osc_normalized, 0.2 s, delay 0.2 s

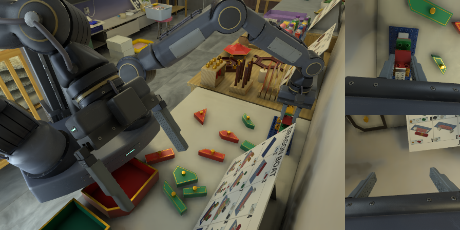R 494 -52 437, 63 12 -77, -19 98 0, 110. L 461 586 140, 0 0 -100, -95 -31 0, 30. Base. Camera 662 -159 692, -59 51 -63, 67 74 -3

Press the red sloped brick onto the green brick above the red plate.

[0.000, 0.000, 0.000, 0.000, 0.000, 0.000, -1.00, 0.003, -0.001, -0.019, 0.000, 0.000, 0.000, 0.99, 0.000, 0.000, 0.000]
